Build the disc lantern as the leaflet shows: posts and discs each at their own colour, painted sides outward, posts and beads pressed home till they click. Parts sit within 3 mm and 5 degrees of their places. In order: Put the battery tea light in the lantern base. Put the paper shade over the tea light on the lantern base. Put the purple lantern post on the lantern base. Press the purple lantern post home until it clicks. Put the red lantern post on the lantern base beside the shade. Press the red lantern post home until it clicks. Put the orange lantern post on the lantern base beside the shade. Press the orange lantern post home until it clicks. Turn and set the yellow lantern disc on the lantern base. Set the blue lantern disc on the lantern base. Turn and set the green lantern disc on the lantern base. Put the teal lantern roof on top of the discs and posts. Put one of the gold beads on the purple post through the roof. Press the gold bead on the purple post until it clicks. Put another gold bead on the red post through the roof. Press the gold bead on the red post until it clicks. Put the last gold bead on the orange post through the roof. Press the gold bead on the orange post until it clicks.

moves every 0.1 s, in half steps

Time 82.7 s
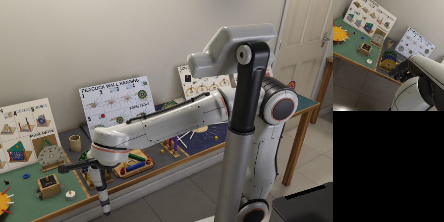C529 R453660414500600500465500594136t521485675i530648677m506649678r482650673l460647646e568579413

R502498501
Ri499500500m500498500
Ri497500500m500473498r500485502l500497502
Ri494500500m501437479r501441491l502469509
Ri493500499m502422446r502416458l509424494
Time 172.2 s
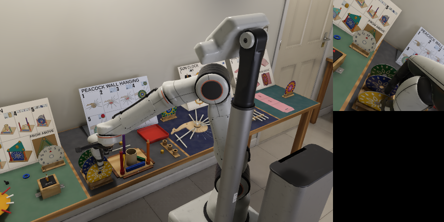C529 R430701496497600508454492589003t521549676i522584678m509561606r486557594l469556584e536582446

hold
hold
Rt500504500i500496500
hold
Rt500504500i500496500
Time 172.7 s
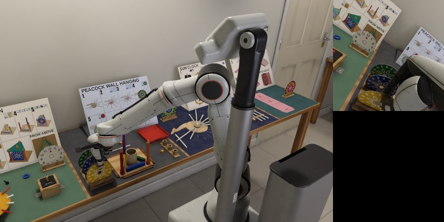C529 R430701496497600508454492589000t521552676i523581678m509561606r486557594l469556584e536582446

Rt500504500i500496500
Rt500504500i500496500
Rt500504500i500495500
Rt500504500i501495500
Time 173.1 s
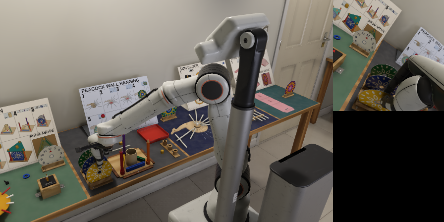C529 R430701496497600508454492589000t521556677i523577679m509561606r486557594l469556584e536582446

Rt500504500
Rt501503499i501497499m500500499r500500499
Rt501506497i501493497m500500496r500501496l501500497
Rt501509496i501490496m500499495r500500496l501501496
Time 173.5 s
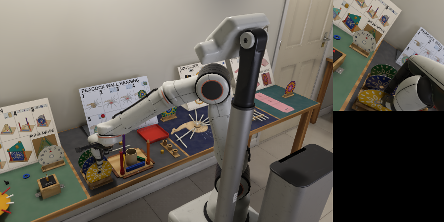C529 R430701496497600508454492589000t522557676i524575678m509562603r486557592l470556583e536582446

Rm500500495r500500496
Rm500500495r500500496l501501496
Rm501500495r500500496
Rm501500496r500501496l500501497
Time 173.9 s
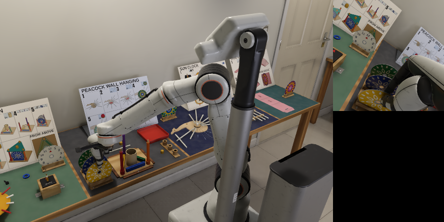C529 R430701496497600508454492589000t521557676i523575678m509561597r486557587l470557578e536582446

Rm500500496r500501496l500501497
Rm500500496r499501496l500501497
R502484501m500500496r499501496l500501497
R502460501m500501496r499501497l500501497
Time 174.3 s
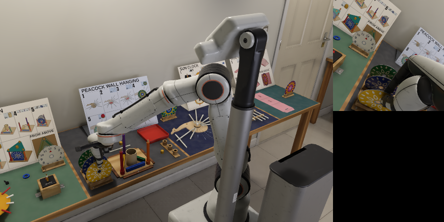C529 R430699496497600508455492589000t521557676i523575678m509561592r486558582l469559574e537582446

R503438499502506501500
R503430499500518500500m500502498r500502498
R501430498500528500500
R500432500500534500500
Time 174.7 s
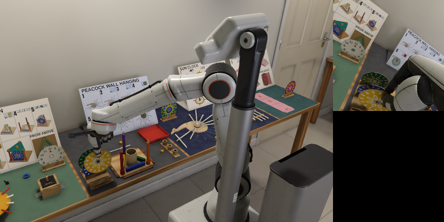C529 R430684496497600509469491595000t521557676i523575678m509564589r486560580l469559573e541581445

R500432500498536499500
R501432498498536499500
R503432499499538497500
R502432501499538497500
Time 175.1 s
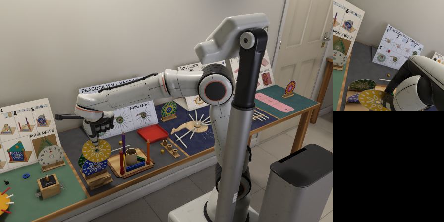C529 R430669496499600508496492600000t521557676i523575678m509564589r486560580l469559573e537582444

R499436502501536498500
R499440504501536498500
R499448509499538497500
R498456513499538497500
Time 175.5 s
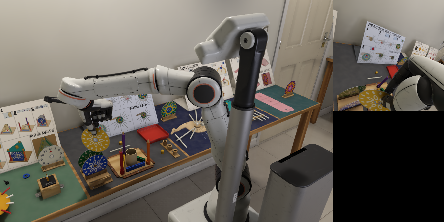C529 R429657497502600508524491597000t521557676i523575678m509564589r486560580l469559573e529584445

R498468518499536497500
R497476522498536499500
R495488528500538500500
R494500534501538498500
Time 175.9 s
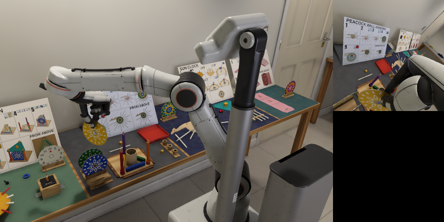C529 R428653502504600507549492587000t521557676i523575678m509564589r486560580l469559573e518590448

R493516539499536497500
R493530546498538499500
R495540550500538500500
R501542549501536498500
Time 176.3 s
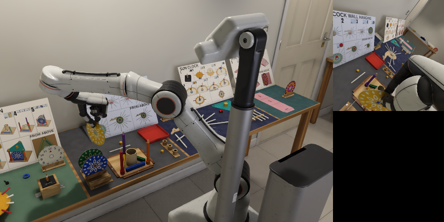C529 R426659511506600506571492570000t521557676i523575678m509564589r486560580l469559573e505600455

R508542544501536498500
R516542540500536500500
R522542535500536500500
R529540532500536500500
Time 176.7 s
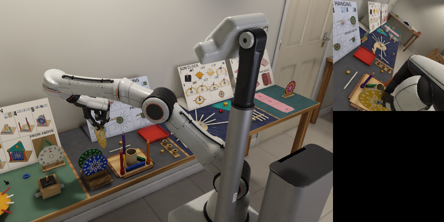C529 R430669520508600504588491547000t521557676i523575678m509564589r486560580l469559573e497610463

R536542529500536500500
R544540525500536500500
R549540521500536500500
R550540519500536500500
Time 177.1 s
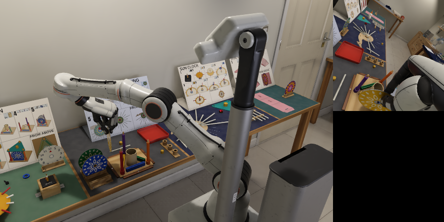C529 R438678525508600502597492521000t521557676i523575678m509564589r486560580l469559573e497613469

R547544520498536499500
R541546518498536499500
R531550511500530500500
R517548504499520502500
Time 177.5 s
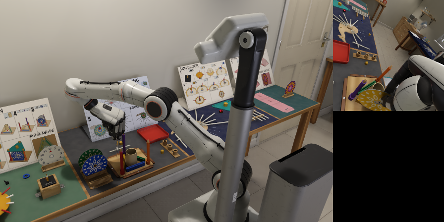C529 R445689528508600500600492497000t521557676i523575678m509564589r486560580l469559573e498615475

R506534499499510502500
R503514499500504500500
hold
hold
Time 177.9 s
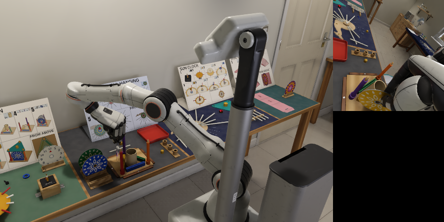C529 R446692528508600499599492494000t521557676i523575678m509564589r486560580l469559573e497617476

hold
hold
hold
R506498499
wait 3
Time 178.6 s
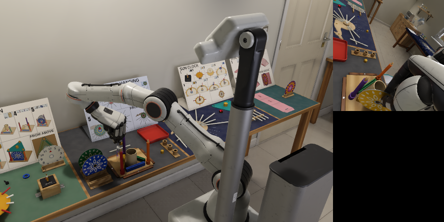C529 R446692528508600499599492494000t521557676i523575678m509564589r486560580l469559573e497616476

R511500498499500497500
R521504497501498496500
R526508498501498496500
R524506497501500496500
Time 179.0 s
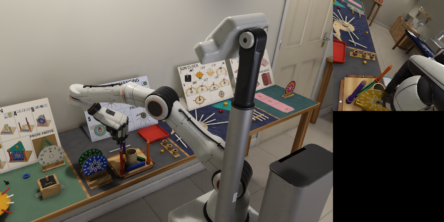C529 R450694528511599500599489495000t521557676i523575678m509564589r486560580l469559573e498614476

R517502497499500497500
hold
hold
hold
R502506501
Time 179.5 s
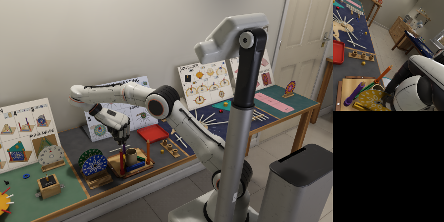C529 R451694527512599499599488495000t521557676i523575678m509564589r486560580l469559573e499613475

R503514502
R504518501
R503518499
R503520499
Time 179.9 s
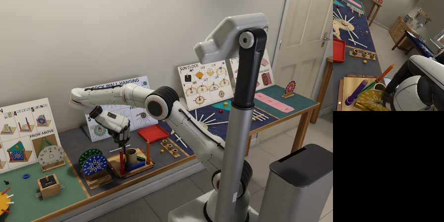C529 R451698528512599499599488495000t521557676i523575678m509564589r486560580l469559573e498615476

R501520498
R503510499
hold
hold
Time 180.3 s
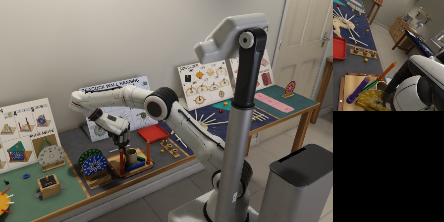C529 R451700528512599499599488495000t521557676i523575678m509564589r486560580l469559573e498615476

hold
Rt501504499i501495499
Rt500499500i500499500
R503498499i500501500
Rt500499500i500502500
Rt500499500i500503500
Rt500497500i499503500
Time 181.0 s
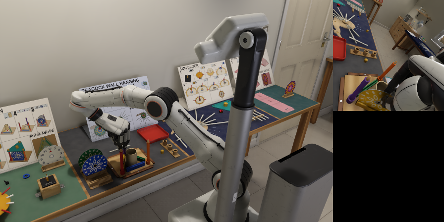C529 R451700528512599499599488495000t521555676i523577678m509564589r486560580l469559573e498615476

Rt500495500i499506500m500498504r500500504l501498503
Rm500496506r500498505l501497505
Rm500499510r500496507l501497508
Rm500500506r500498508
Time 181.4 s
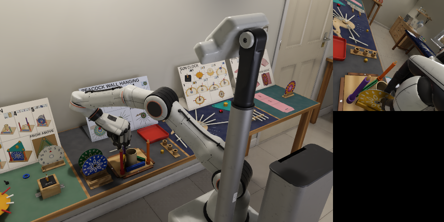C529 R451700528512599499599488495000t521551676i523582678m510561596r486558585l470556578e498615476

Rm500500504l500499505
Rm499500503r500501505
Rm499500503r500500503l500500503
Rm500500503
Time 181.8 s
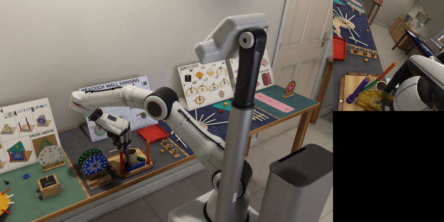C529 R451700528512599499599488495000t521551676i523583678m509561601r486557592l469555583e498615476

Rm500500503r500500501
R503492499500492500500t500498501i500502500m500501503r500500501
R501480498500478500500
R501470496500468500500
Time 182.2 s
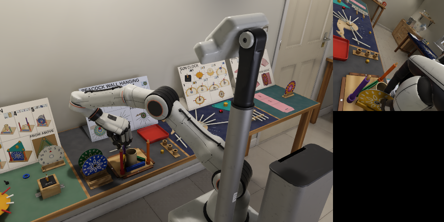C529 R451699528512599500599488503003t521549677i523584678m509562605r486557594l469556584e499613474

R501468496502464501500
R499472494502462501500
R497474493500464500500
R494476491500464500500
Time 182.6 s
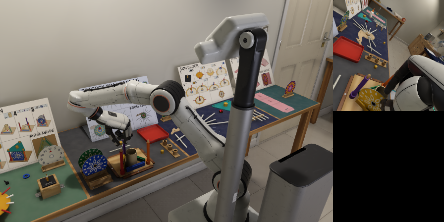C529 R450693527511599503595488530004t521549677i523585678m509562605r486557594l469556584e504605468

R492478490500462500500
R491478489502462501500
R491480489502462501500
R489484488500462500500
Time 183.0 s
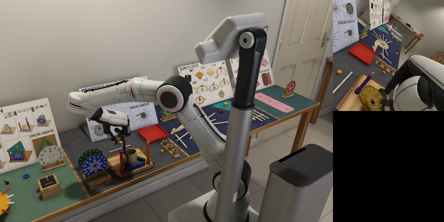C529 R448689525510599506582489556004t521549677i523585678m509562605r486557594l469556584e509598462

R489486485500462500500
R487488484499462502500
R485488483501462503500
R484488484501464503500
